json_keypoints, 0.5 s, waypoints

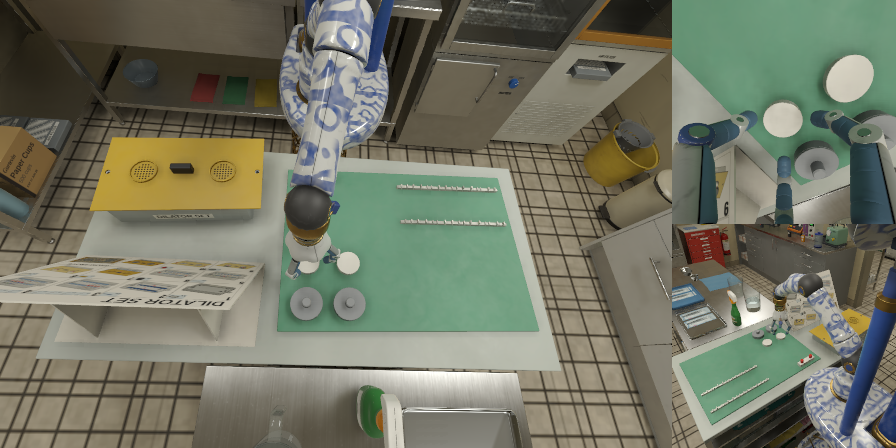R 591 -13 62, 0 0 -100, 89 45 0, 68, tips 0 -42 146, 36 21 147, -36 21 146. Base. Camera 811 1 732, -42 7 -91, -2 100 8
{"arm": {"points": [591.0, -12.8, 181.8, 551.7, -32.8, 61.8, 630.7, 7.1, 61.9], "thumb": [0.0, -42.3, 146.4], "index": [36.4, 21.3, 146.8], "middle": [-36.4, 21.3, 146.3]}, "base": [0.0, 0.0, 0.000]}

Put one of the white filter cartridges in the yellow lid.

{"arm": {"points": [589.8, -14.9, 147.0, 550.7, -34.8, 26.8, 629.7, 5.2, 27.2], "thumb": [0.0, -42.4, 146.4], "middle": [-36.5, 20.8, 146.2]}, "base": [0.1, 0.1, 0.000]}
